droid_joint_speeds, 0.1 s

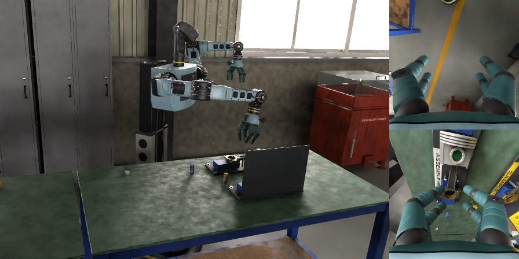R joints 97 26 -102 79 94 -96 88, 517 -162 999, -10 -24 -97, 81 -58 6, 32, tips 19 -24 131, 19 24 131, -19 24 131, -19 -24 131. L joints 52 137 -48 108 -60 94 138, 221 554 1165, 0 -1 -100, -91 42 0, 92, tips 18 54 131, 19 -55 131, -19 -54 131, -19 54 131. Torso joints 736. Base. Camera 953 -1859 1594, -37 88 -31, 91 40 5

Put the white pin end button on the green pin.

[0.06, 0.83, -0.10, 0.97, 0.09, -0.07, 0.72, 0.71, 0.000, 0.000, 0.000, 0.000, 0.000, 0.000, 0.000, 0.000, 0.000, 0.000, 0.000, 0.000, 0.00, -0.01, 0.00, -0.01, 0.00, 0.00, -0.01, 0.17, 0.000, 0.000, 0.000, 0.000, 0.000, 0.000, 0.000, 0.000, 0.000, 0.000, 0.000, 0.000, 0.000, 0.000, 0.000, 0.00]
